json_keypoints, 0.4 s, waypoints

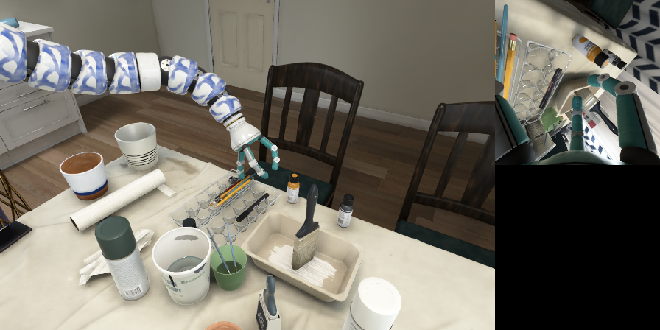R 844 -229 873, 42 -55 -72, 44 -58 69, 93, tips 0 -111 126, 23 13 146, -23 13 146. Camera 633 -891 1394, 19 79 -59, 97 -24 -1
{"arm": {"points": [793.6, -163.6, 959.5, 819.0, -196.7, 833.6, 868.6, -262.1, 911.6], "thumb": [0.0, -111.2, 126.4], "index": [22.6, 13.1, 146.3], "middle": [-23.1, 13.1, 146.4]}}

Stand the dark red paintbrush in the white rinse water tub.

{"arm": {"points": [803.4, -156.2, 959.2, 830.8, -190.9, 834.8, 877.9, -254.2, 911.3], "thumb": [0.0, -111.5, 126.0], "index": [22.7, 13.2, 146.2], "middle": [-23.0, 13.2, 146.2]}}
